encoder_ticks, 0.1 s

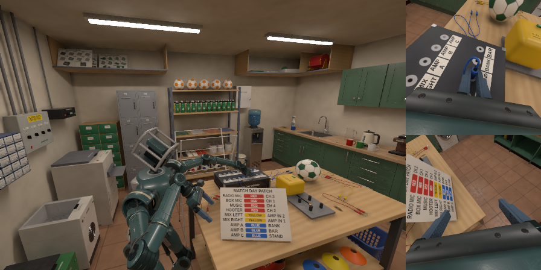R joints 96 56 -52 134 -102 103 -114, 410 -200 334, 72 8 -69, 10 -100 -1, 110. L joints 94 56 -117 44 -109 29 -133, 654 662 121, 66 47 -59, 59 -81 0, 13. Torso joints 387. Base. Camera 537 -875 862, -22 95 -23, 97 22 -1
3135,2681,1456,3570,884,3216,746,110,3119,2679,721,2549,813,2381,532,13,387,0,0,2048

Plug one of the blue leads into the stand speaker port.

3136,2678,1455,3568,883,3218,746,110,3120,2680,720,2553,817,2389,525,0,387,0,0,2048
